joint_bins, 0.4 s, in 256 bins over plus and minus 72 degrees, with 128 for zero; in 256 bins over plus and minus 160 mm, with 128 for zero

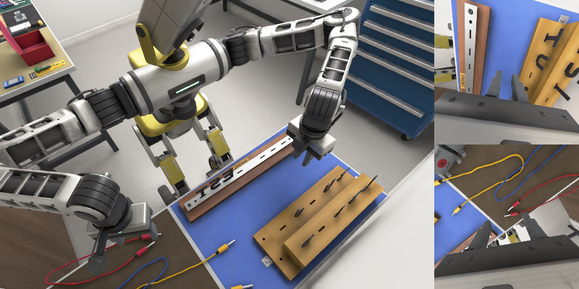R joints 130 69 -117 118 -73 93 72, 364 -300 878, 0 0 -100, -44 -90 0, 66. L joints 113 42 -106 106 106 -86 -27, 421 165 852, -1 0 -100, 100 3 -1, 22. Torso joints 239. Base. Camera 631 -213 1439, -53 29 -79, 56 82 -7

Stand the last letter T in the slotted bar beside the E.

128 128 128 128 128 128 128 154 124 137 127 107 123 124 100 51 128 128 128 128
